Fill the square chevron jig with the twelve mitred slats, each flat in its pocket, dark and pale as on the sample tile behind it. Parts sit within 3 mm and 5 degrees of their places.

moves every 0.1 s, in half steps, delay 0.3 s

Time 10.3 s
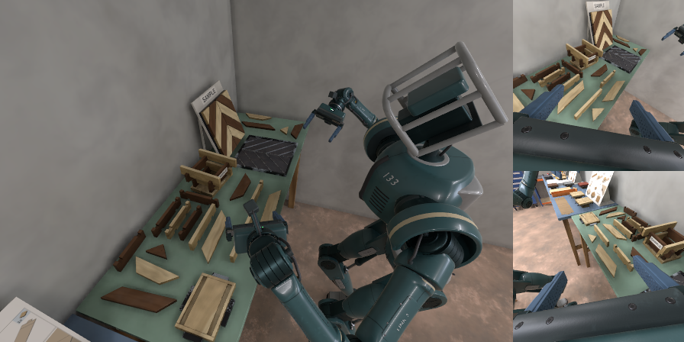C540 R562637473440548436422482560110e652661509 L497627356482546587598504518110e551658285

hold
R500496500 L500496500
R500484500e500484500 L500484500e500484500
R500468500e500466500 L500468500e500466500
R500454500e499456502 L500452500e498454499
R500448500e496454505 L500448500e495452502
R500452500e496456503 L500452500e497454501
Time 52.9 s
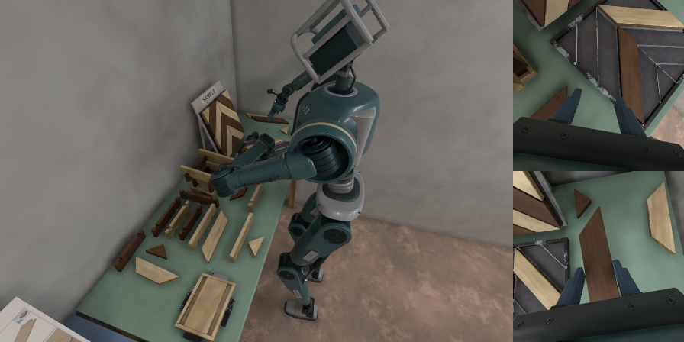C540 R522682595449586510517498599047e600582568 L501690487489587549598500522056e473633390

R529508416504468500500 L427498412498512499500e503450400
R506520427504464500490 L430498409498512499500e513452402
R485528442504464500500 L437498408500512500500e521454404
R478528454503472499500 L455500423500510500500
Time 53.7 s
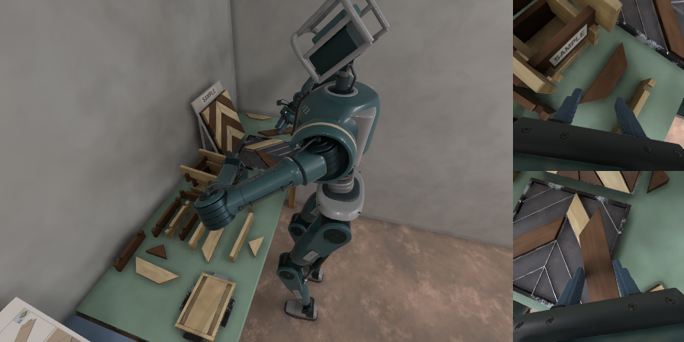C540 R530687565449586493475492596047e599579567 L476688450499587549600500503056e477616351

R486528451502478501500 L478502407500510500500
R492526456502482501500 L476502391498512499500
R498522468 L473502390498514499500
R501514485 L466506391498516499500
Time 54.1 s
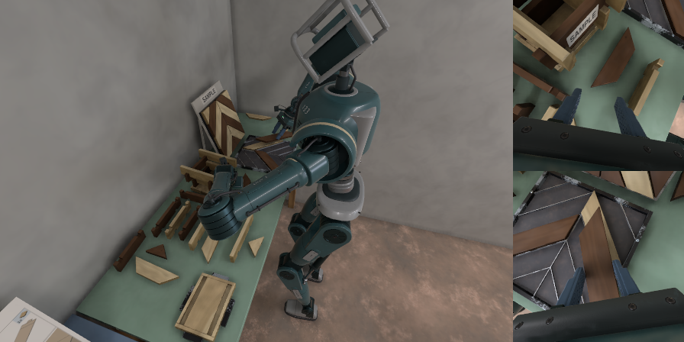C540 R526692557450586488462491592047e585579570 L472689437501587548600500498056e484612339

L459506394499518502500
R500500500 L456508402499520502500e530490474
L458512411497522501500e515490487
R500500500 L466514433497520501500
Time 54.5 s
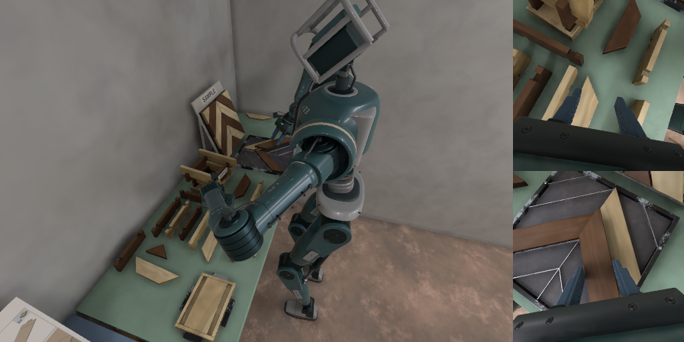C540 R525696551451586485456490589047e577580570 L465689414506588547599499488056e495609326

L481516460498514499500
L491512482500508500500
hold
hold
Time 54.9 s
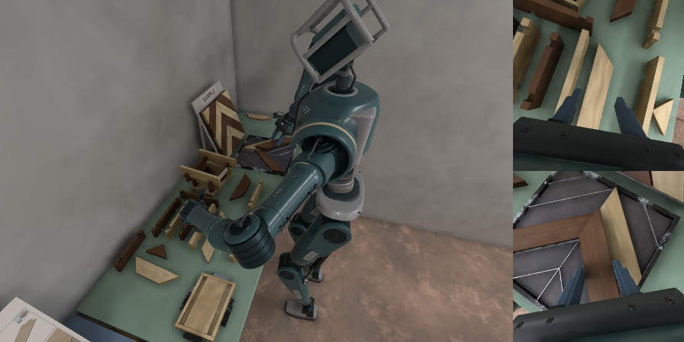C540 R525696551451586485457490590047e577580570 L458692397512588545597500474056e497608325

R500500500502500501500 L501502503
R498504499503498499500 L503508508
R495508496504496500500 L507516514
R497516496 L507524519
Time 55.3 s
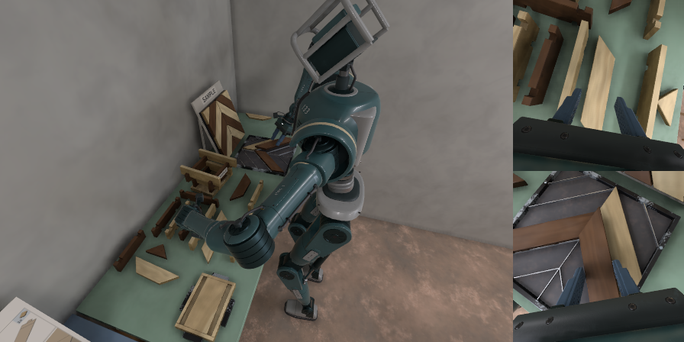C540 R525696551451586486457490590047e576580570 L457693396513588545596500472056e497608325

R500520500 L507528523
R501516503 L506532520
R500508500 L504532515
R500504496 L505532509
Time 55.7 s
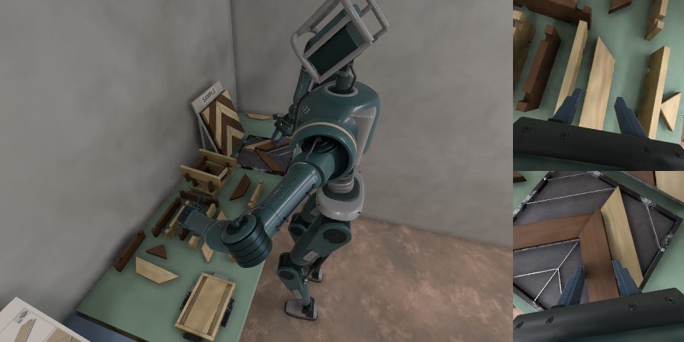C540 R524699550451586486455488588047e572582570 L458697399513588545596500472056e494610327

L502524505
R499506497496500500500 L501516503
R500508500493500501500 L499508502
hold
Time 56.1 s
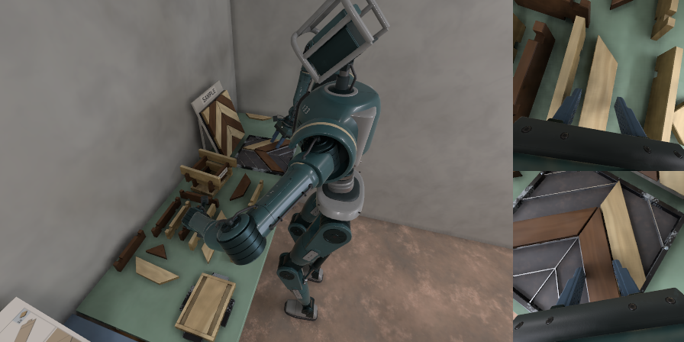C540 R524701550451586487455488588047e571583570 L459703402513588545596500472056e492613330

hold
hold
R499502502500500500513 L500500500498500499483
hold
